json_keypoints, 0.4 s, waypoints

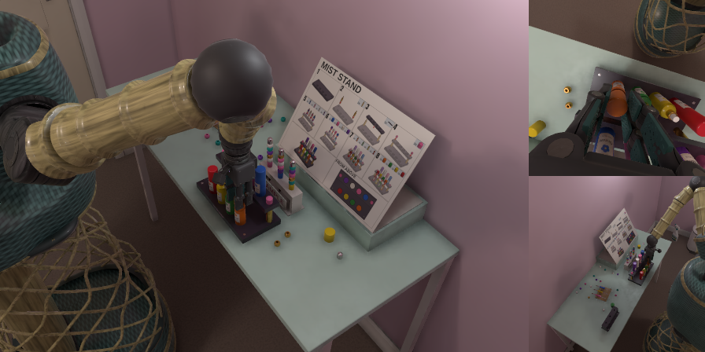R 475 -305 899, 0 0 -100, -1 100 0, 27. Base. Camera 25 -1104 1901, 39 59 -71, 83 -55 0
{"arm": {"points": [474.8, -304.6, 1019.5, 474.8, -328.5, 899.6, 474.2, -281.5, 899.4]}, "base": [0.0, 0.0, 0.000]}

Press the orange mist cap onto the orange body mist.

{"arm": {"points": [474.5, -305.0, 1009.5, 474.4, -315.4, 889.5, 474.2, -295.1, 889.4]}, "base": [0.1, 0.0, 0.000]}
